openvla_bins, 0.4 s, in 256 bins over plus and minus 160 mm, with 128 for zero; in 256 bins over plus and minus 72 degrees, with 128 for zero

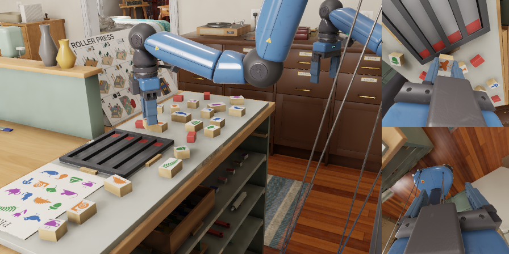R 464 -175 1348, 3 93 37, 81 -24 54, 94. L -115 -25 1088, 4 93 37, -37 -33 87, 33. Base. Camera 456, -3 -93 -37

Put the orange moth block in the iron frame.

128 128 128 128 128 128 255 51 149 80 127 92 114 65 128 128 128
